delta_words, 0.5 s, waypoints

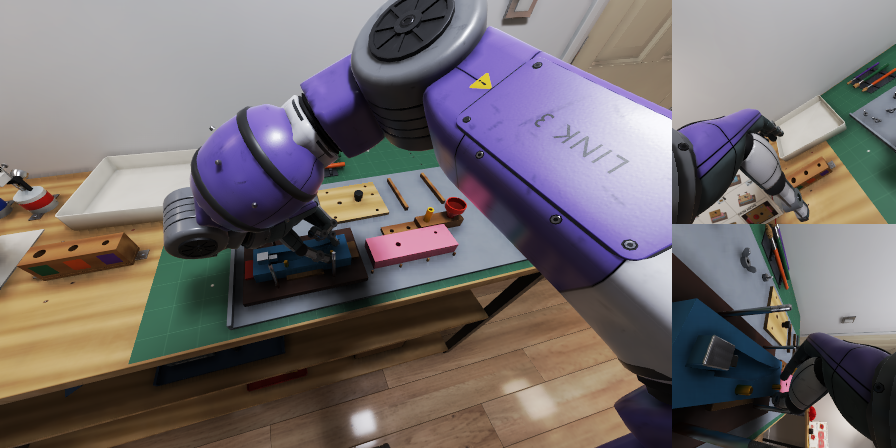R -12 359 263, 70 69 -20, 33 -6 94, 11, tips 15 29 124, 15 65 125, 7 44 70, -10 40 65. L -433 97 202, 0 100 0, 24 0 -97, 96, tips 15 12 123, 21 -106 124, 4 -106 125, -13 -107 122. Base. Head -14 48. Camera 425, 0 74 67, 100 0 0

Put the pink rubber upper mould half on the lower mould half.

R right 1 up 44 tipaway 5 tipleft 16 close 3t500502501i500498501m500500504r500500501
